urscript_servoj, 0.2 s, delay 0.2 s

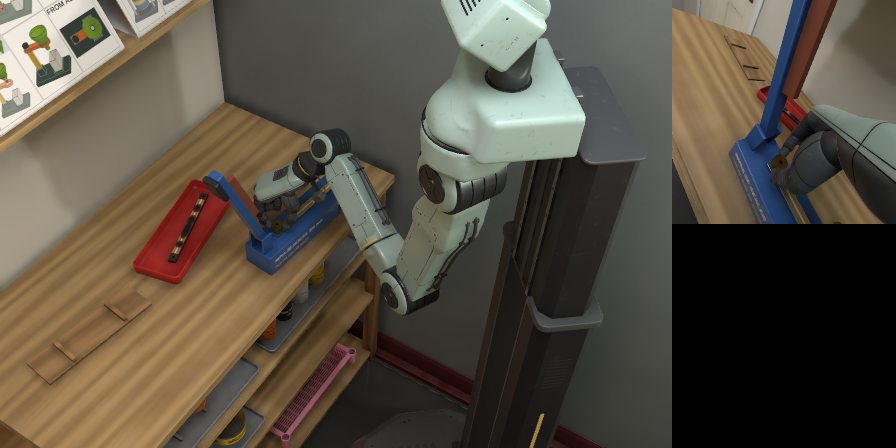R joints 66 9 111 28 -95 -43, 375 -388 99, 0 0 -100, 97 -24 0, 11, tips 20 34 149, 21 76 151, 8 53 79, -14 50 70. Torso joints 690. Base. Camera 405 981 1531, -8 -68 -73, -99 12 0
servoj([1.1458, 0.1542, 1.9459, 0.4952, -1.6520, -0.7503])
rq_move(231)
set_thumb([0.020, 0.034, 0.149])
set_index([0.021, 0.076, 0.151])
set_middle([0.008, 0.053, 0.079])
set_ring([-0.014, 0.050, 0.070])
set_torso([0.690])
set_base([0.000, 0.000, 0.0000])

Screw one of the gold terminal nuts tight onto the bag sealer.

servoj([1.1281, 0.1237, 1.9725, 0.4385, -1.6013, -0.6574])
rq_move(255)
set_thumb([0.020, 0.037, 0.148])
set_index([0.021, 0.072, 0.150])
set_middle([0.008, 0.052, 0.083])
set_ring([-0.014, 0.050, 0.074])
